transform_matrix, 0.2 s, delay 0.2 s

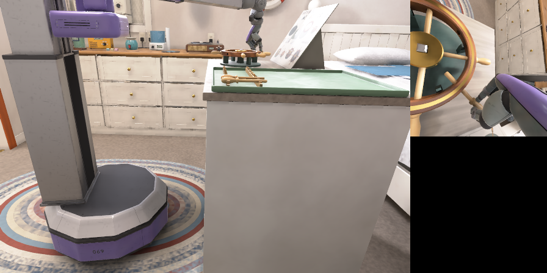R 812 193 920, 49 -25 -83, -48 72 -50, 0, tips 15 36 121, 16 61 122, 7 32 70, -8 28 65, -17 30 58. Base. Camera 340 -1189 1020, 13 91 -39, 99 -13 2
matrix: -0.728 -0.476 0.494 0.812 -0.643 0.723 -0.252 0.193 -0.237 -0.501 -0.832 0.920; gripper: 0.000; thumb: 0.015 0.036 0.121; index: 0.016 0.061 0.122; middle: 0.007 0.032 0.070; ring: -0.008 0.028 0.065; little: -0.017 0.030 0.058
base: 0.000 0.000 0.000

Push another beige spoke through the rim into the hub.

matrix: -0.729 -0.476 0.491 0.798 -0.643 0.723 -0.254 0.183 -0.234 -0.501 -0.833 0.920; thumb: 0.016 0.050 0.116; index: 0.018 0.047 0.118; ring: -0.008 0.028 0.063; little: -0.016 0.031 0.060
